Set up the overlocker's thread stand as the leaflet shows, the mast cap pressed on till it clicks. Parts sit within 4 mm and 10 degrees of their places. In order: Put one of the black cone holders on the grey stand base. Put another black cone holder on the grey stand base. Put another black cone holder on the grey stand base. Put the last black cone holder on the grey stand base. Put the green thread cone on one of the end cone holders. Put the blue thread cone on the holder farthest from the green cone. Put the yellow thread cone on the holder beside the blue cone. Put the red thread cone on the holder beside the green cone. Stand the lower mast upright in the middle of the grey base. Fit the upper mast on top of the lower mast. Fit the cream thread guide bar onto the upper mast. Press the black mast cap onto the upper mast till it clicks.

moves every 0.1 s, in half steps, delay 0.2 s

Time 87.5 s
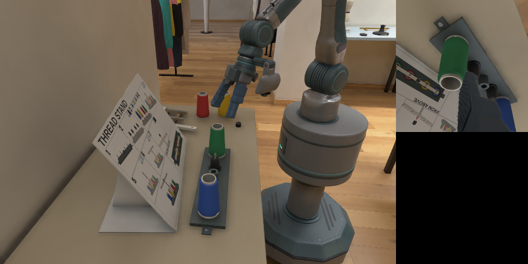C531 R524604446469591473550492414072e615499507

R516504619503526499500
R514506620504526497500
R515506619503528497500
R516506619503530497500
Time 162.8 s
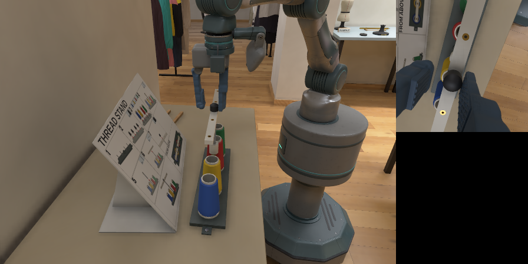C531 R514576405501600500599499487035e581523470

R525406525
R530410532
R530426530
R521448523
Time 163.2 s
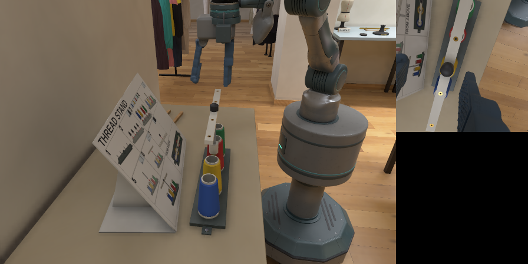C531 R518559409501600500599499487061e583520472

R512474513
R505490505
hold
hold
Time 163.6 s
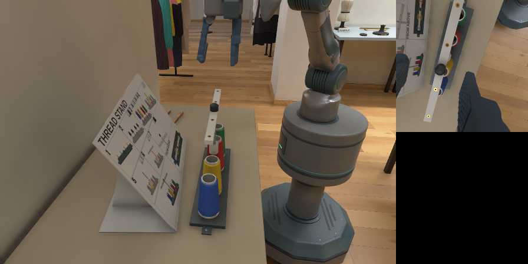C531 R520552412501600500599499487061e585519473

hold
hold
hold
hold
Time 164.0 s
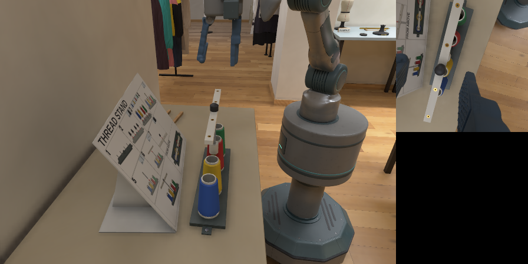C531 R520552412502600500599498487061e584519473

hold
hold
hold
hold
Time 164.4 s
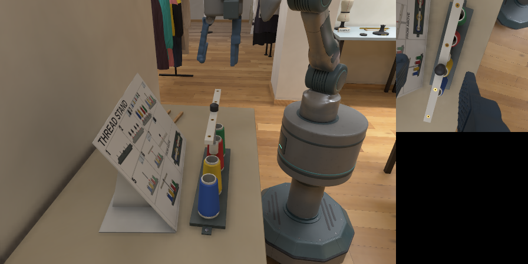C531 R520552412502600500599498487061e584519473

done
